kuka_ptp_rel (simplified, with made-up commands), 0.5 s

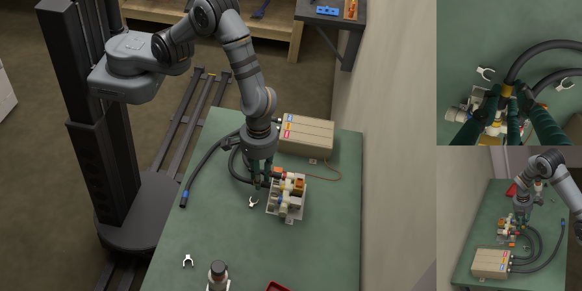R joints 5 33 38 106 -3 37 -112, 541 -236 55, 10 0 -100, -86 49 -9, 28. Torso joints 792. Camera 599 -1027 1035, -16 66 -73, 97 24 2

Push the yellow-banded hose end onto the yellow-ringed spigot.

PTP_REL {A1 0.02, A2 -0.62, A3 0.64, A4 -1.31, A5 -0.43, A6 0.74, A7 0.64}
GRIP(19.2)
